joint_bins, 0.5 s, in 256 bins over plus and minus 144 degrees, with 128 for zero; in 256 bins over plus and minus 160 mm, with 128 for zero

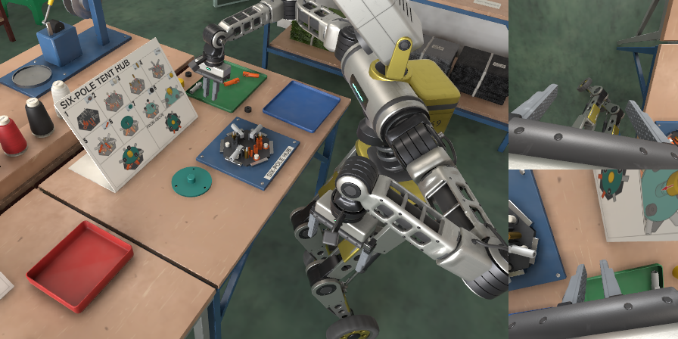R joints 91 71 -99 97 -90 75 -24, 453 -373 99, 11 7 -99, 77 -64 4, 23. L joints 139 96 -113 129 -76 113 -106, 271 377 240, 0 0 -100, 60 -80 0, 110. Torso joints 392. Base. Camera 558 859 997, -15 -68 -71, -98 18 4

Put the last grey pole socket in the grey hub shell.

128 124 127 103 132 133 108 53 128 128 128 128 128 128 128 255 127 128 128 128
